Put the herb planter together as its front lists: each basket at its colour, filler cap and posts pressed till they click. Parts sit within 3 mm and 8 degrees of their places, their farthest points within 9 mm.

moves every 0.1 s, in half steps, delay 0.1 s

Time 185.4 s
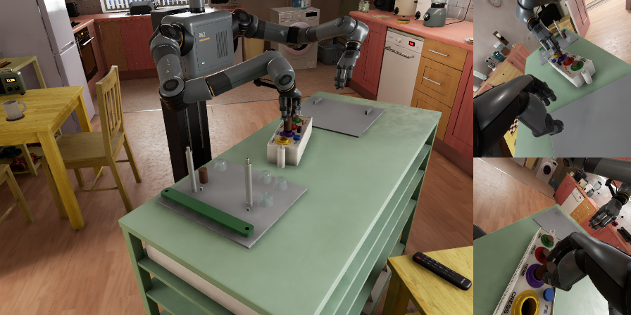C530 R543628541500600499550501586022t517528623i525566625m506566624r486542556e447594522 L607617599500600499549501587043t516483624i526424625m506424624r487460566e569585687

R500500500
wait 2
R499504502498500499500
R499508502500500497500
R500510500
R500510500
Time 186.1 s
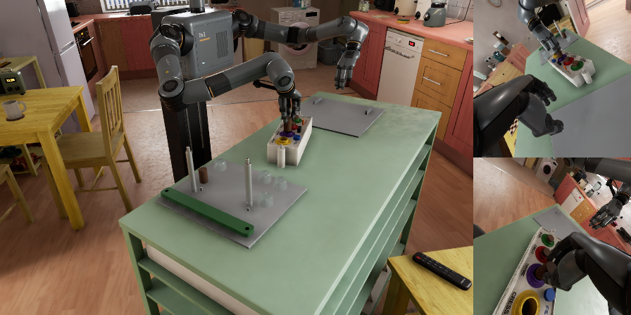C530 R543630541501600499550501586022t517528623i525566625m506566624r486542556e446595522 L607617599500600499549501587043t516483624i526424625m506424624r487460566e569585687

R500510500
R500508500
hold
hold
hold
R500508500
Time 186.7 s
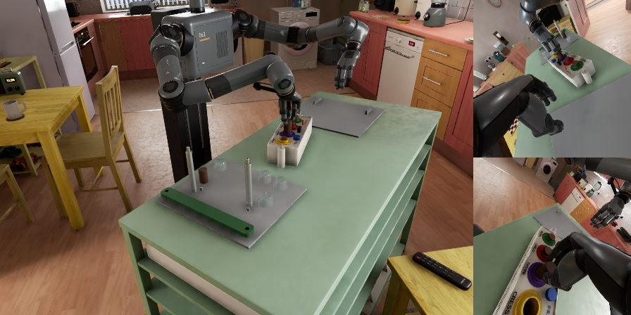C530 R543631541501600499550501586022t517528623i525566625m506566624r486542556e446596522 L607617599500600499549501587043t516483624i526424625m506424624r487460566e569585687

R499518502
R497526500
R498530499t500508498i500495499m500496499
R500528500t500503500i500498500m500499500
R500520500t500499500i500501500m500501500
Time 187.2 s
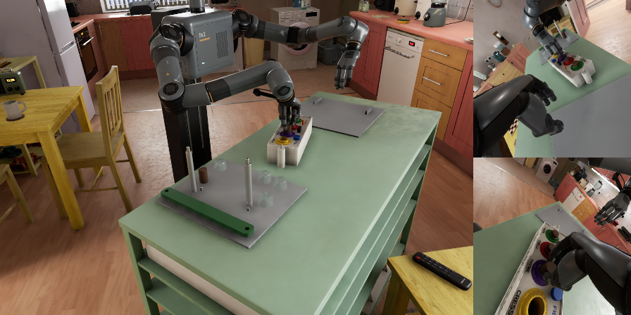C530 R543638541501600499550501586022t517527623i525567625m506566624r486542556e446598524 L607617599500600499549501587043t516483624i526424625m506424624r487460566e569585687

R500510500t500499500i500501500m500501500
Rt500498500i500502500m500502500
Rt500498500i500503500m500503500
Rt500496500i500504500m500504500
Rr500499503
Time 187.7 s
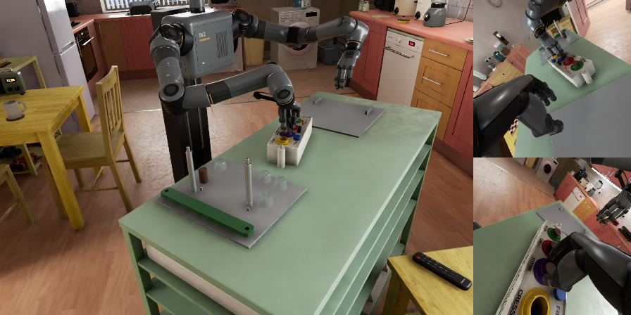C530 R543639541501600498550501587029t516524624i526570625m506570625r486542556e446598524 L607617599500600499549501587043t516483624i526424625m506424624r487460566e569585687

Rr500499505
Rr500500506
R500490500r500499506
R497482498t500498500i500502500m500502500r500499505
R483474490500494500500t500496500i500504500m500505500
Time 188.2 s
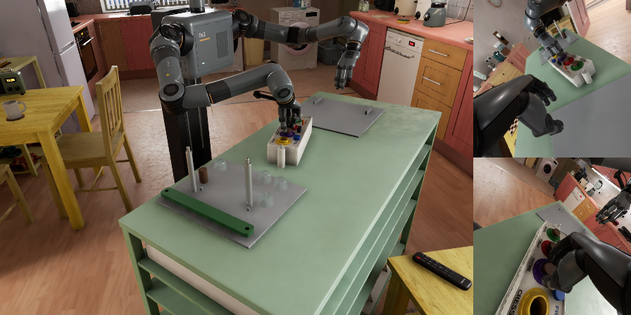C530 R543637541501600498550501586034t516522624i526572625m506572625r487541565e446598524 L607617599500600499549501587043t516483624i526424625m506424624r487460566e569585687

R465474476500488500500m500504500r500500502
R441480458500480500500
R422490447502474501500
R414494441502472501500
R411498438499472502500e448476486
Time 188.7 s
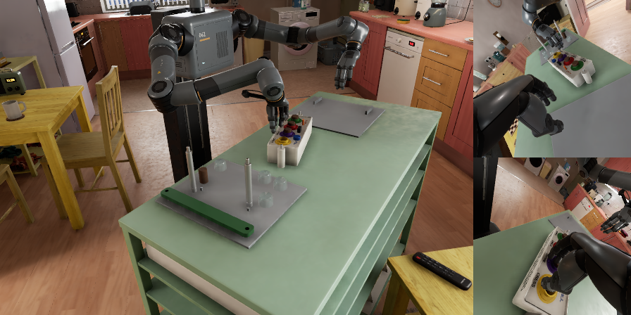C530 R526633530501600499533501595041t516518624i526576625m506576625r487541566e435594520 L607617599500600499549501587043t516483624i526424625m506424624r487460566e569585687

R410498437499470502500e448474489
R410498437500470503500e452476491
R410500437500470503500
R410502437500470503500
R410502437500470503500
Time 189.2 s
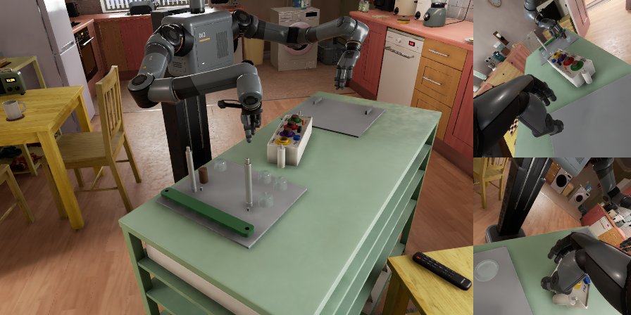C530 R501632513501600499505501600041t516518624i526576625m506576625r487541566e421588518 L607617599500600499549501587043t516483624i526424625m506424624r487460566e569585687

R410500437499470502500e459456494
R410502437499470502500e462438491
R410504437499472502500e466446495
R414512441502472501500e470460500
R419520444500474503500e481464498
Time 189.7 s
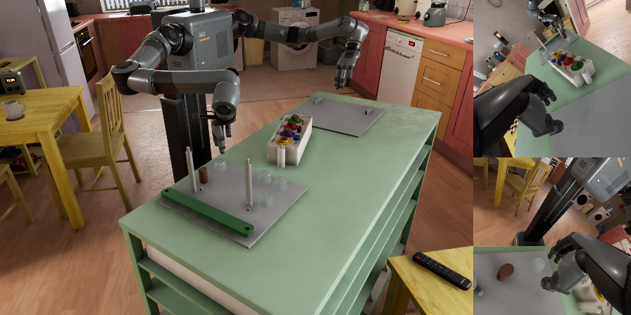C530 R474634495500600499475501597041t516518624i526576625m506576625r487541566e411575517 L607617599500600499549501587043t516483624i526424625m506424624r487460566e569585687

R436528455499480502500
R454534468499484502500
R475532484
R489524494500496500500
hold
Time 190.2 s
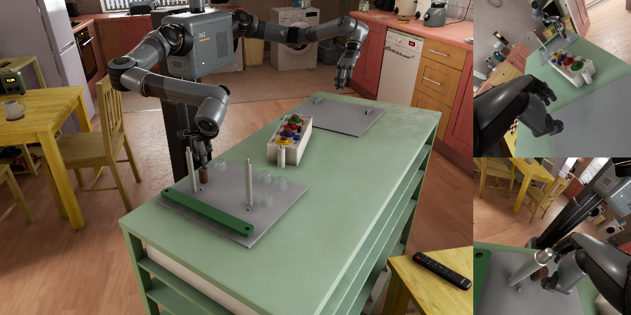C530 R465641489500600499465501594041t516518624i526576625m506576625r487541566e410574517 L607617599500600499549501587043t516483624i526424625m506424624r487460566e569585687

R500504500
R502500501
hold
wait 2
R502506501
R502512501t500503500i500496500m500497500
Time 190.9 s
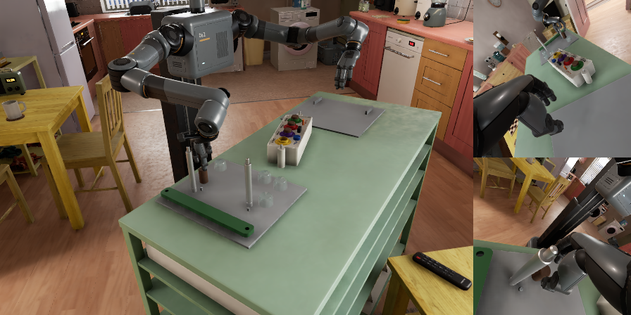C530 R466642489500600499466501594041t516518624i526576625m506576625r487541566e410575517 L607617599500600499549501587043t516483624i526424625m506424624r487460566e569585687

R502518501t501504500i500498500m500499500
R500522500t501508499i500496499m500497499r500500498
R500520500t500504500i500495500m500496500r500500501
R500516500t500503500m500495500r500500501
Rt500502500i500496500
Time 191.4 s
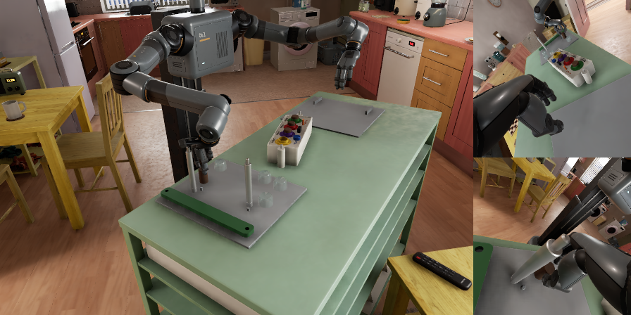C530 R466647489500600499466501594029t517524623i526569625m506571624r487540567e411577517 L607617599500600499549501587043t516483624i526424625m506424624r487460566e569585687

R499502502499500502500t500503500i499495500m500495500
Rt500503500i499495500m500495500
Rt500498500i500500499m500495500
Ri500501499m500495500
Ri500501500m500495500
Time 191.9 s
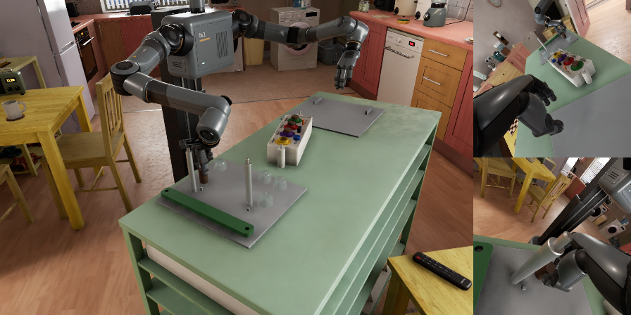C530 R466647489499600499466501594026t517523623i525567624m506564625r487541567e411577517 L607617599500600499549501587043t516483624i526424625m506424624r487460566e569585687

Rt500502500m500500499
Rt500508499i500498500m500500499r500500498
R500498500t500507499r500500497
R500490500i500498499m500498499
R500478500t500505499i500497499m500496499r500500497
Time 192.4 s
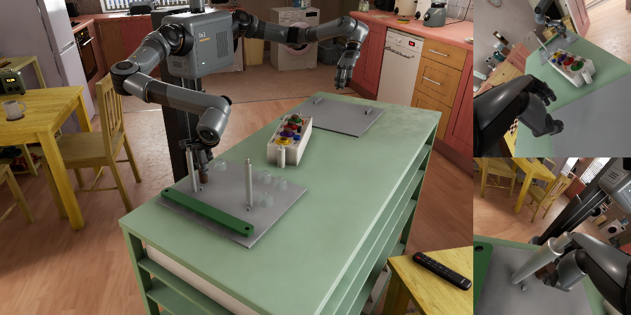C530 R466647489499600499466501594023t517526623i525567625m506565624r487541564e411577517 L607617599500600499549501587043t516483624i526424625m506424624r487460566e569585687

R502460501t500506499r500500497
R508444503500502500500i500497500m500496499r500500497
R520428510500508500500t501507499m500496499r500500497
R536420519500514500500i500496500r500500497e505460494
R556426529500520500500t501508499i500496499m500495499e517462490
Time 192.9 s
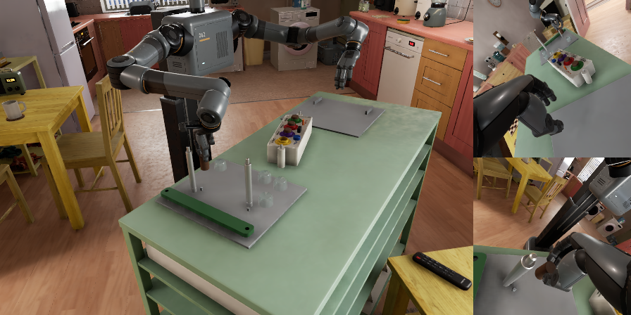C530 R470630491499600498471502596023t517526623i525567625m506564625r487541560e410570517 L607616599500600499549501587043t516483624i526424625m506424624r487460566e569585687

R573442540500526500500t501509498i500495499m500494498r500501498e524480491
R585464546502530501500t501510498r500501498
R590480547501532498500
R593494550501532498500r500501499
R593500550501532498500
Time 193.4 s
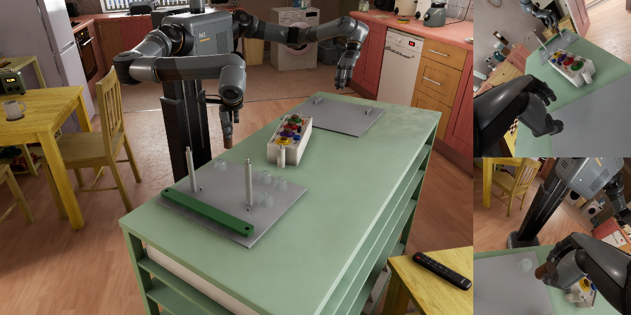C530 R493621503499600499499501600022t517526624i525566625m506563625r487542557e419570514 L607617599500600499549501587043t516483624i526424625m506424624r487460566e569585687

R596500549501534498500
R596500549500534500500
R594502548498534499500
R593504550500534497500
R591506548500532497500
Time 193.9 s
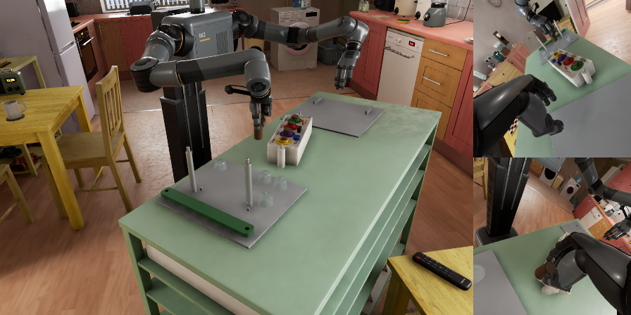C530 R522622518499600499533501594022t517526624i525566625m506563625r486542557e432576514 L607617599500600499549501587043t516483624i526424625m506424624r487460566e569585687

R586510545500530497500
R571518536500526497500
R554524528498520499500
R531524516498512499500
R512522507
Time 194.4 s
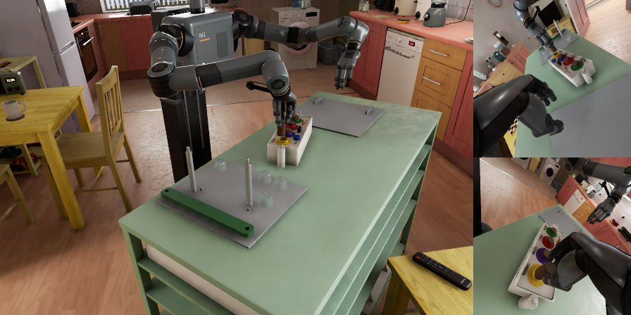C530 R537626525499600499549502587022t517526624i525566625m506563625r486542557e441580516 L607617599500600499549501587043t516483624i526424625m506424624r487460566e569585687

R502512501501502498500
hold
R498500499
R500500500498500499500
hold
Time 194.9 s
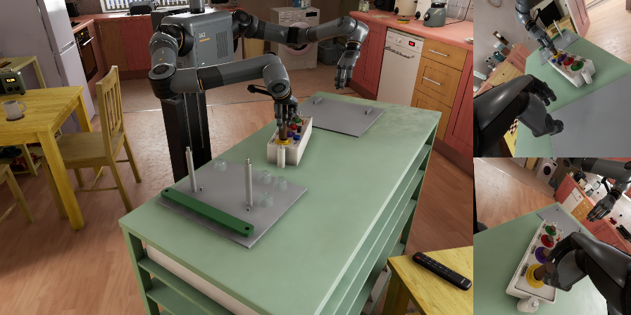C530 R537628525500600499550501586022t517526624i525566625m506563625r486542557e441581516 L607617599500600499549501587043t516483624i526424625m506424624r487460566e569585687

hold
R501504498
R503508500
R503510500
R502510501
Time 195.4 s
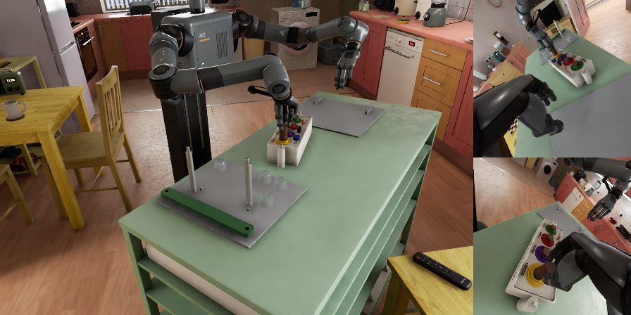C530 R538629525500600499550501586022t517526624i525566625m506563625r486542557e442582516 L607617599500600499549501587043t516483624i526424625m506424624r487460566e569585687

R500510500
R500508500
hold
hold
R499500502
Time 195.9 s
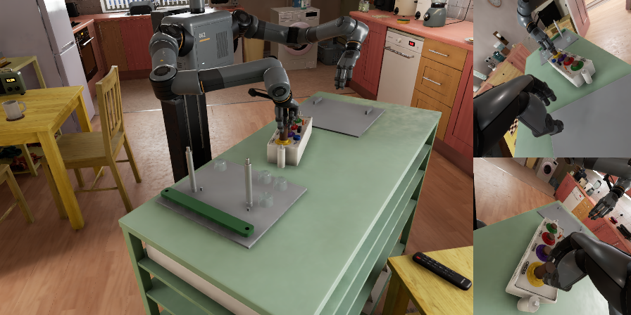C530 R538631525500600499550501586022t517526624i525566625m506563625r486542557e442582516 L607617599500600499549501587043t516483624i526424625m506424624r487460566e569585687

hold
hold
R500508500
R500516500
R500526500
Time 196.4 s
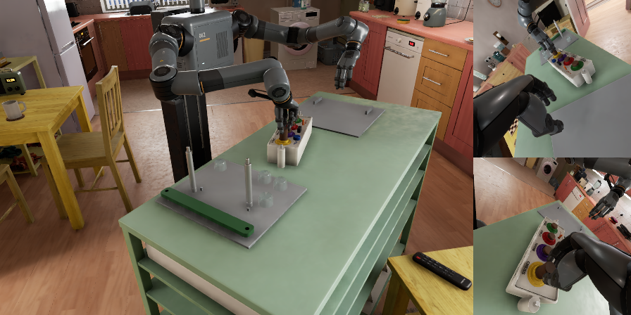C530 R538633525500600499550501586022t517526624i525566625m506563625r486542557e442583516 L607617599500600499549501587043t516483624i526424625m506424624r487460566e569585687

R499532502t500508498i500496499m500496498
R497528500t500503500i500499500m500499500
R498518499t500499500i500501500m500501500
R500510500t500499500i500502500m500501500
Rt500498500i500502500m500502500
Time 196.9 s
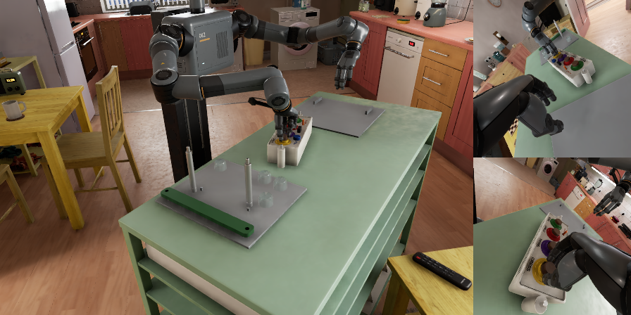C530 R538639525500600499550501586025t517524624i525567625m506565625r486542557e442586517 L607617599500600499549501587043t516483624i526424625m506424624r487460566e569585687

Rt500498500i500503500m500503500
Rt500495500i500505500m500507500r500499501
Rt500497500m500509500r500499505
Rt500499500i500502500r500498506
Rm500502500r500498506
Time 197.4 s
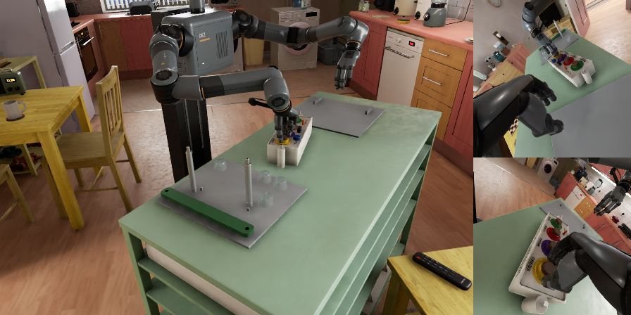C530 R538639525500600499550501586036t517521624i526572625m506574625r487541562e442586517 L607617599500600499549501587043t516483624i526424625m506424624r487460566e569585687

R500492500m500499500r500499505
R498484499t500499500i500501500m500499500
R494474488500502500500t500493500i501507500m500506500e492482494
R486470475500506500500t500488500i501511500m500511500
R476476452500512500500t500490500r500500501
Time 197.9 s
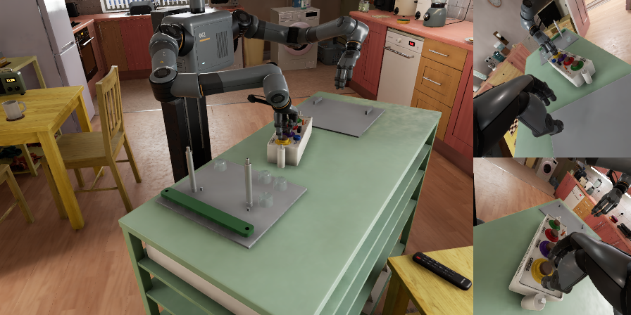C530 R536634523500600499552501585046t517515624i526579625m506578625r487540566e440583516 L607617599500600499549501587043t516483624i526424625m506424624r487460566e569585687

R464488431500518500500
R457496418500520500500
R453500412500522500500
R455502414500522500500e465484496
R455506414500522500500
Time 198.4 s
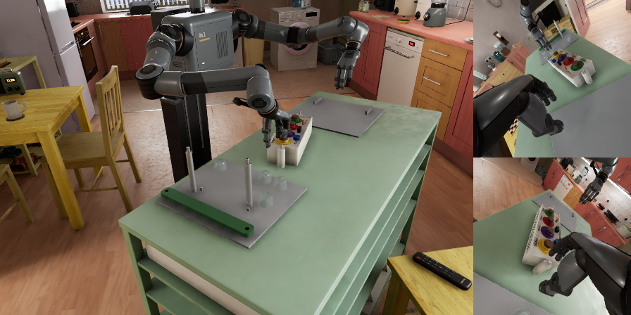C530 R525633501500600499567501574057t516510624i527583625m506584625r487540567e430580515 L607616599500600499549501587043t516483624i526424625m506424624r487460566e569585687

R460522423500520500500
R466542435500516500500
R478552456500510500500
R490552477499506502500
R496538492
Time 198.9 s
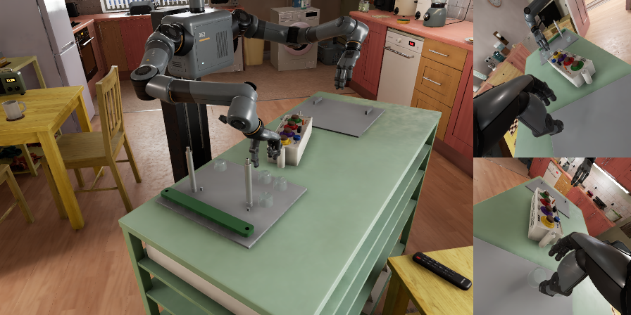C530 R517643486500600499576501564057t516510624i527583625m506584625r487540567e428582516 L607617598500600499549501587043t516483624i526424625m506424624r487460566e569585687

R500524500
R499512502
hold
hold
hold
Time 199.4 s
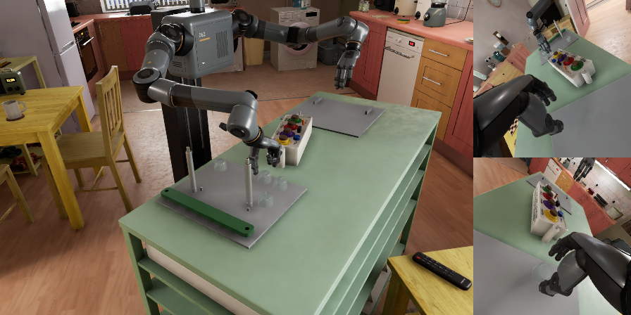C530 R516646486499600499576501564057t516510624i527583625m506584625r487540567e428584516 L607617599500600499549501587043t516483624i526424625m506424624r487460566e569585687

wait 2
R500504500
R500512500t500504500i500498500m500497500
R500520500i500499500m500499500
R500524500t501508500i500497500m500497500r500500498
R500524500t500500499i500500499m500499500r500501500
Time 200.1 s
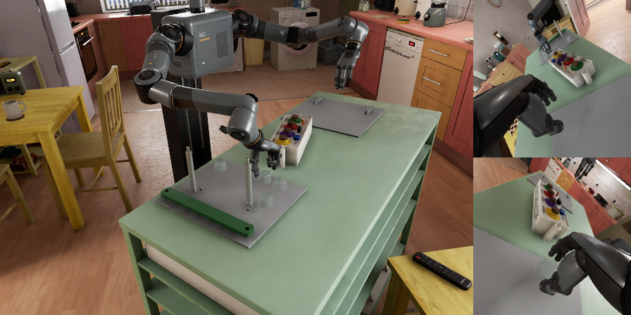C530 R516650486499600499576501564051t517514624i527582625m506582625r487540566e429586517 L607617599500600499549501587043t516483624i526424625m506424624r487460566e569585687

R500522500t500503500i500498500m500497500r500500499
R500518500t500498500i500499500m500499500r500500501
R500514500
R500508500
hold
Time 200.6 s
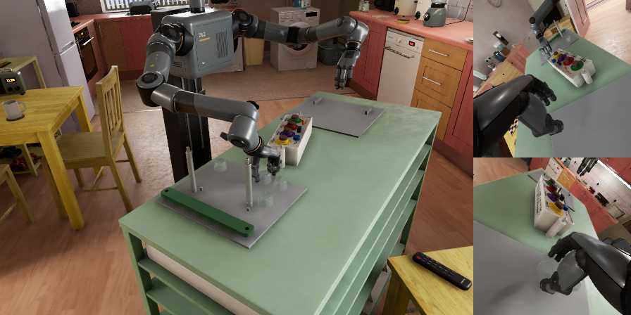C530 R517655486499600499576501564050t517514624i527580625m506580625r487540567e430588517 L607617599500600499549501587043t516483624i526424625m506424624r487460566e569585687

hold
Rt500505500i500495500m500495500
hold
Ri500495500m500495500
Rt500504500i499495500m500495500
Rt500504500i499495500m500495500
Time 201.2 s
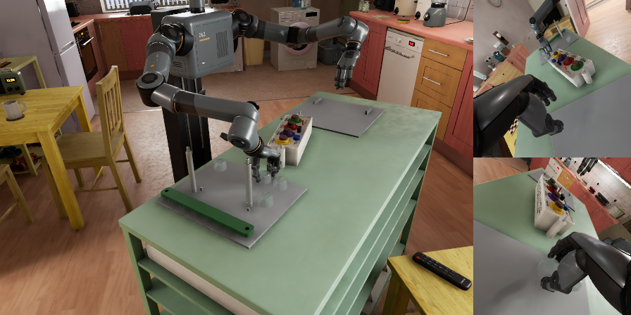C530 R517655486499600499576501564039t517518624i526575625m506574625r487540567e430588517 L607617599500600499549501587043t516483624i526424625m506424624r487460566e569585687

Rt500499500i500499500m500495500
Rt500503499i500498499m500499499
Rt501508499i500497499m500498499r500500498
Rm500499499r500500497
Ri500497500
Rt500507499i500496500m500497499r500500497
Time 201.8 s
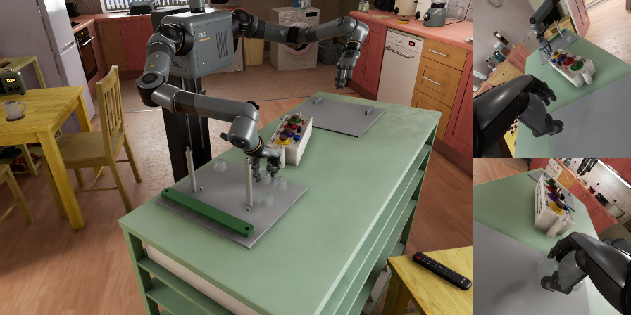C530 R517655486499600499576502564037t517519624i526574625m506573624r487540564e430588517 L607617599500600499549501587043t516483624i526424625m506424624r487460566e569585687

Rr500500497
Rr500500497
R500494500
R500486500r500501498e495488496
R500470500e493480492
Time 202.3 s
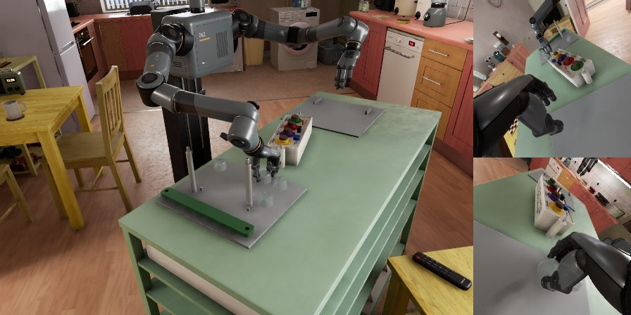C530 R517654486499600499576501564037t517519624i526573625m506573624r487540561e430586517 L607617599500600499549501587043t516483624i526424625m506424624r487460566e569585687

R500454503
R504436508r500501498
R507420518
R512412531500500497500
R518416549
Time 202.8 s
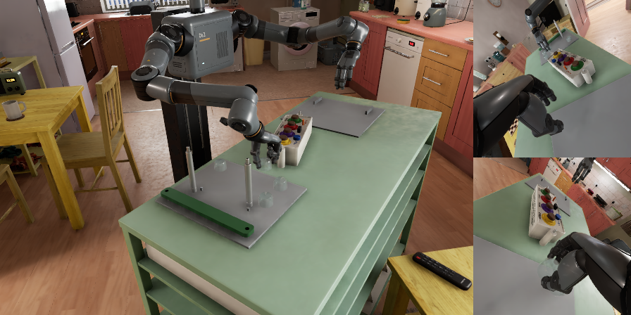C530 R518638489500600498577501564037t516519624i526573625m506573624r487542558e425579515 L607617599500600499549501587043t516483624i526424625m506424624r487460566e569585687

R525430566500500497500
R533448580498500496500e490478497
R538468589499500494500
R539484594499500494500
R538494596498500493500
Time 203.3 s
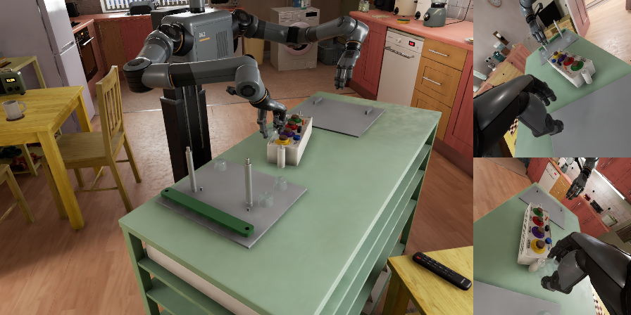C530 R527623509504600497577499564037t516519624i526573625m506573624r487542558e423575514 L607617599500600499549501587043t516483624i526424625m506424624r487460566e569585687

R538498596498500493500
R540500597500500493500
R541498596500500493500
R541500596498500493500e534512501
R540500597498500493500
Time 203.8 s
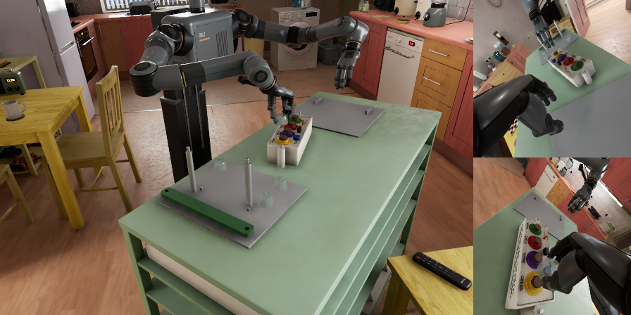C530 R538623535509599495577496564037t516519624i526573625m506573624r487542558e430579515 L607617599500600499549501587043t516483624i526424625m506424624r487460566e569585687

R540502597498498493500
R538504596498498493500
R538510593498500493500
R536518589499500494500
R531526576499500494500
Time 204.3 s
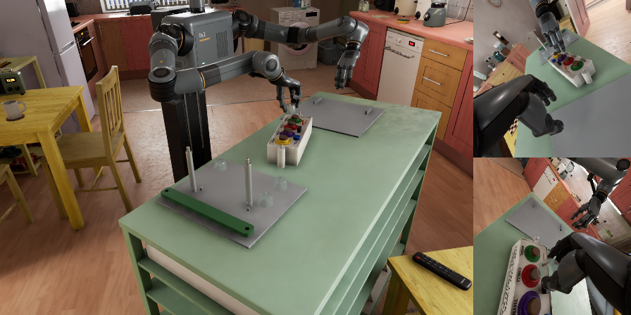C530 R550625561515599492576494565037t516519624i526573625m506573624r487542558e444587518 L607617599500600499549501587043t516483624i526424625m506424624r487460566e569585687

R522534554
R512534534500500497500
R504528515
R500518503
hold
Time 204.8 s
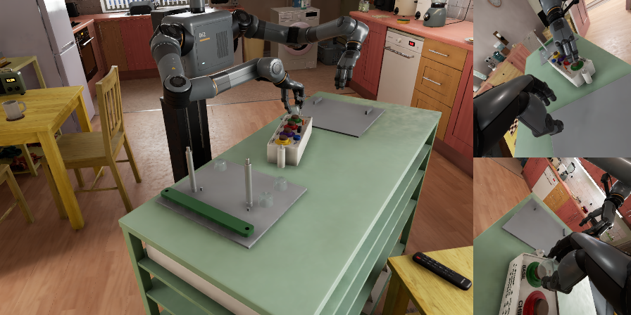C530 R554633572517598491576493565037t516519624i526573625m506573624r487542558e449593522 L607617599500600499549501587043t516483624i526424625m506424624r487460566e569585687

Rt502507499
hold
hold
hold
R499504502502498501500
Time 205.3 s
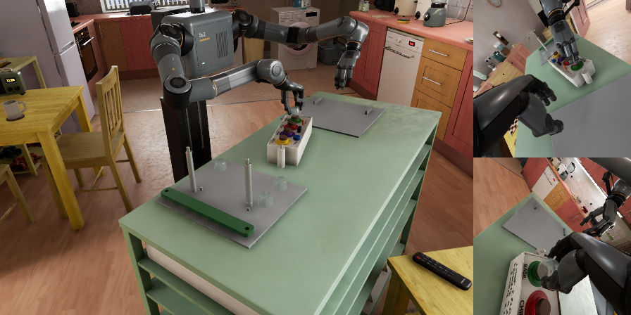C530 R554633572517598491576492565037t518519624i526574625m506573624r487542558e449593522 L607617599500600499549501587043t516483624i526424625m506424624r487460566e569585687

R496508502505498504500
R498510503
R499512502
R500512500
R500508500
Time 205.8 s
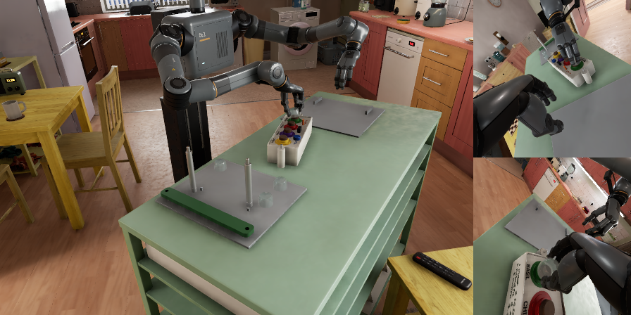C530 R554636572516599494575492565037t518519624i526574625m506573624r487542558e448594522 L607617599500600499549501587043t516483624i526424625m506424624r487460566e569585687

R501504498t500506499
R504502498
R504502498
R503502500500500503500
R504502498504500511500
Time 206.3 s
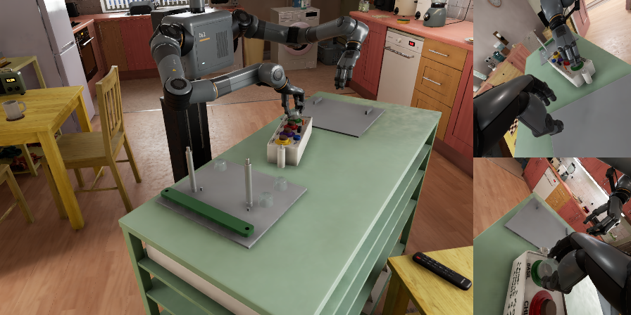C530 R555637572515599494575493565037t517519624i526573625m506572624r487542558e449594522 L607617599500600499549501587043t516483624i526424625m506424624r487460566e569585687

R505502496507500518500
R507504498509500522500
R506506499509500522500
R501506498505500514500
R498506499
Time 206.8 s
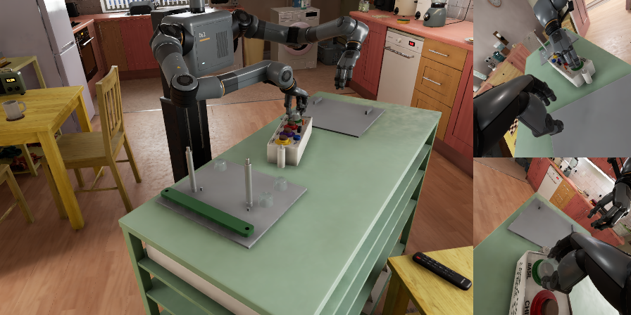C530 R556638572499600501576500565037t517519624i526573625m506572624r487542558e456592523 L607617599500600499549501587043t516483624i526424625m506424624r487460566e569585687

hold
hold
hold
hold
hold
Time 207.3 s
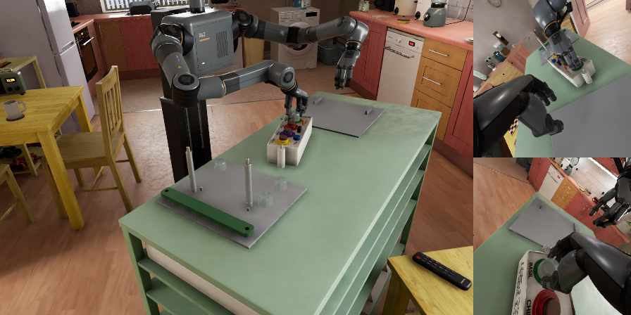C530 R555639572498600501576501565037t517519624i526573625m506572624r487542558e456592523 L607617599500600499549501587043t516483624i526424625m506424624r487460566e569585687

R500500500
Rt499505499i500497499m500498500
R500502500t500502500i500499500m500499500
Rt500499500i500501500m500501500
Rt501499500i500502500m500501500
Rt501498500i500502500m500502500
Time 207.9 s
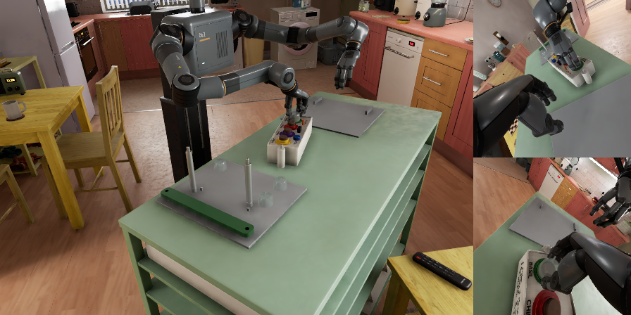C530 R555639572498600501576501565040t517518624i526575625m506574625r487542558e456592524 L607617599500600499549501587043t516483624i526424625m506424624r487460566e569585687

R500500500t500498500i500503500m500503500
Rt500495500i501506500m500506500r500500501
Rt500497500i500504500r500499505
Rt500498500r500498506
R500498500r500499506
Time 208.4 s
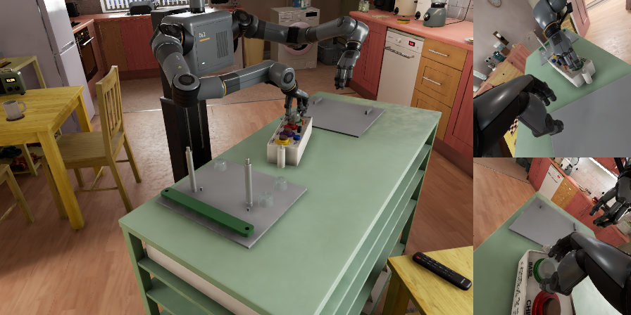C530 R555640572498600501576501565049t517514624i527580625m506580625r487541562e456592524 L607617599500600499549501587043t516483624i526424625m506424624r487460566e569585687

R500490500r500500504
R498480499t500498500i500502500m500502500r500500503
R497466498t500496500i500504500m500504500
R496456492500502500500
R491458466500506500500
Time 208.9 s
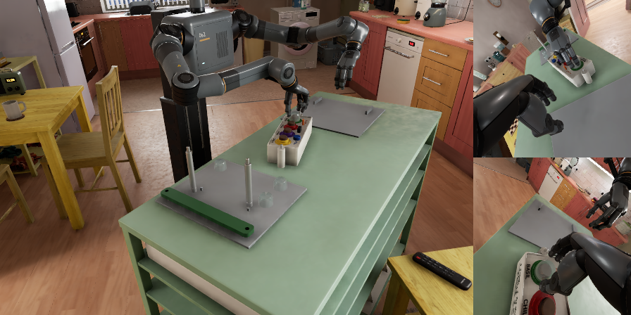C530 R555631570498600501577501564056t517510624i527583625m506583625r487540566e456589522 L607617599500600499549501587043t516483624i526424625m506424624r487460566e569585687

R484466438500510500500
R476478415500512500500e452474477
R473488402500514500500
R472494397500516500500
R472496397498518499500
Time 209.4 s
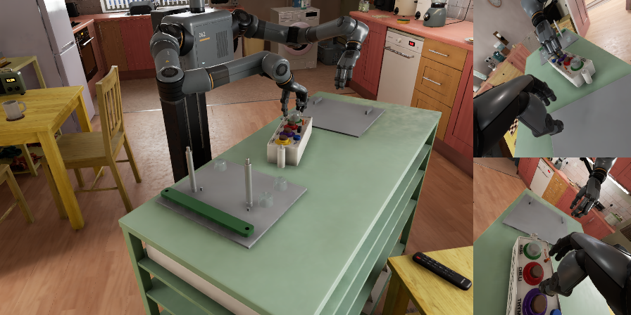C530 R549627548499600501584500555057t517510624i527584625m506584625r487540566e443583517 L607617599500600499549501587043t516483624i526424625m506424624r487460566e569585687

R474498398498516499500
R474500398499516502500
R472500397499516502500
R472500397498516499500
R472500397498516499500
